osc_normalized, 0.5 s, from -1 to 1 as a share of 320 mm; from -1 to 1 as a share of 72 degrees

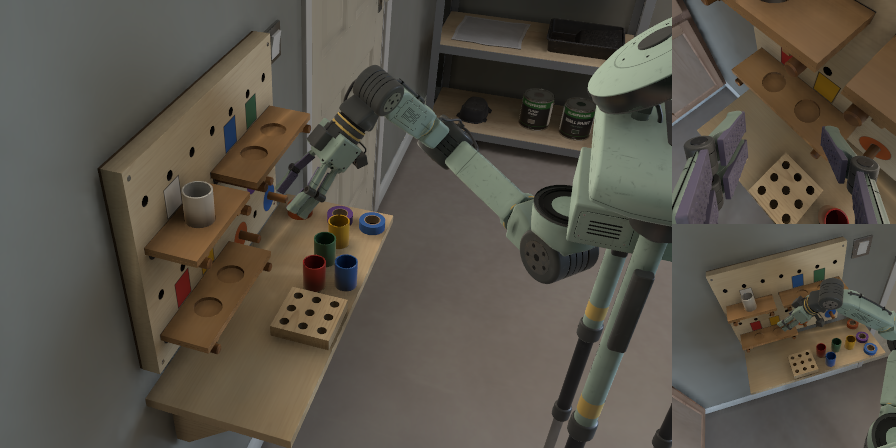R 714 148 351, 50 47 -73, 70 -71 2, 64. Base. Camera 311 1156 1100, 24 -76 -60, -95 -31 2

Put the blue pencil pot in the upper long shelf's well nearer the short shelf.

[-0.116, -0.287, -0.321, 0.000, 0.000, 0.000, -0.07, 0.000, 0.000, 0.000]
